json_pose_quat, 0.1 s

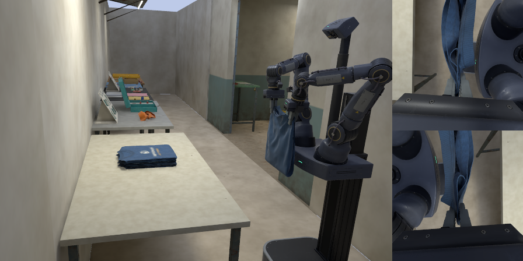R 275 -121 378, 0 16 -99, 100 0 0, 8. L 276 97 363, 0 -26 -97, -100 -1 0, 8. Base. Camera 1069 1489 706, -21 -94 -26, -98 20 4
{"right": {"position": [0.275, -0.121, 0.378], "rotation": [0.056, -0.705, -0.705, -0.055], "gripper": 0.008}, "left": {"position": [0.276, 0.097, 0.363], "rotation": [0.093, 0.703, -0.699, 0.092], "gripper": 0.008}, "base": [0.000, 0.000, 0.000]}

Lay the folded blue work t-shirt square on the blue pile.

{"right": {"rotation": [0.057, -0.705, -0.705, -0.055], "gripper": 0.006}, "left": {"position": [0.275, 0.097, 0.363], "rotation": [0.094, 0.703, -0.699, 0.091], "gripper": 0.006}, "base": [0.002, -0.002, 0.000]}
